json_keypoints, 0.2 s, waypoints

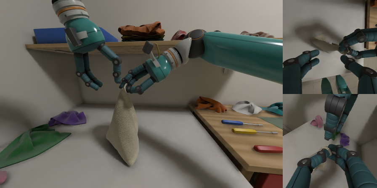R 495 69 1014, -3 84 -54, 82 33 48, 0, tips 0 -6 145, 12 4 147, -12 2 146. L 474 123 1039, 21 -27 -94, -13 -96 25, 51, tips 0 35 145, 12 -33 147, -12 -33 146. Base. Head 3 17. Camera 201 5 1086, 95 5 -30, 5 -100 0
{"right": {"points": [498.7, -32.6, 1078.2, 487.3, 65.3, 1009.0, 503.6, 71.9, 1018.5], "thumb": [0.0, -6.1, 145.1], "index": [11.5, 4.0, 147.0], "middle": [-11.5, 1.7, 146.4]}, "left": {"points": [448.5, 154.8, 1151.7, 469.3, 88.6, 1047.6, 478.4, 156.7, 1030.2], "thumb": [0.0, 34.6, 145.2], "index": [11.5, -33.4, 146.6], "middle": [-11.5, -33.5, 146.2]}, "base": [0.0, 0.0, 0.000], "head": [0.052, 0.300]}

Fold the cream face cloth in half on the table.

{"right": {"points": [498.9, -35.8, 1078.6, 487.5, 62.1, 1009.5, 503.8, 68.7, 1019.0], "thumb": [0.0, 26.0, 122.6], "index": [11.5, -23.5, 130.1], "middle": [-11.5, -24.3, 129.9]}, "left": {"points": [447.0, 162.8, 1167.9, 467.7, 96.1, 1064.2, 475.3, 163.9, 1046.1], "index": [11.5, -34.1, 146.3], "middle": [-11.5, -33.2, 146.1]}, "head": [0.054, 0.301]}
